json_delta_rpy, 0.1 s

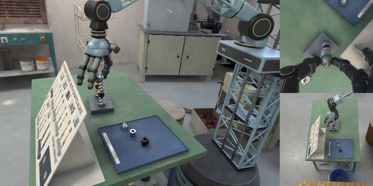R 904 89 182, -1 1 -100, 71 71 0, 23, tips 0 -25 175, 30 95 176, 0 21 178, -30 95 176. Camera 948 927 532, -24 -86 -46, -97 24 6

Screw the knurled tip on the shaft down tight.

{"arm": {"position": {"x": 0.3, "y": 0.1, "z": 0.5}, "rotation": {"roll": -0.2, "pitch": -0.4, "yaw": -9.6}, "grip": 0.05, "thumb": {"thumb_x": 0.0, "thumb_y": -1.0, "thumb_z": 0.0}, "middle": {"middle_x": 0.0, "middle_y": 1.1, "middle_z": 0.1}}}
